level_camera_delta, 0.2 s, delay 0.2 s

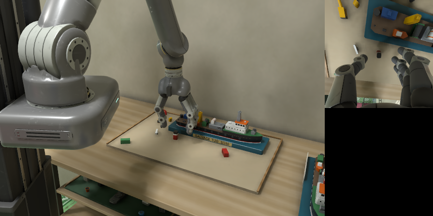R 52 489 1039, 6 100 -1, 94 -6 -33, 71, tips 0 -45 183, 30 61 185, 0 48 185, -30 60 184. Base. Camera 567, 0 39 92, 100 -1 0

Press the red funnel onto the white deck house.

R500500500500500500582t500453493i500557477m500542494r500560477 B500500500
